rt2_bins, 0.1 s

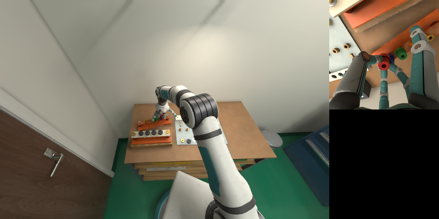R 540 455 986, 0 0 -100, 78 63 0, 23, tips 0 -19 145, 91 -30 145, 11 15 146, -12 16 145, -100 -32 140. Base. Camera 14 220 1738, 60 25 -76, 39 -92 0

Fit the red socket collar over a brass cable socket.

0 122 145 128 128 128 128 243 128 128 128 128 128 128 128 128 128 128 128 128 128 128 128 128 128 128
